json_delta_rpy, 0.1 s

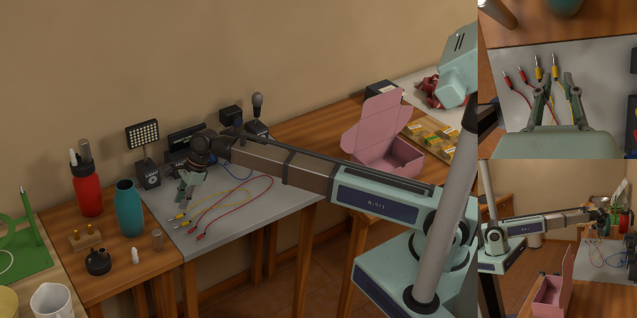R 670 479 62, 2 40 -91, 100 -5 0, 23. Base. Camera -533 1011 1248, 67 -42 -61, -53 -85 0

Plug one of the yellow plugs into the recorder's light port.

{}
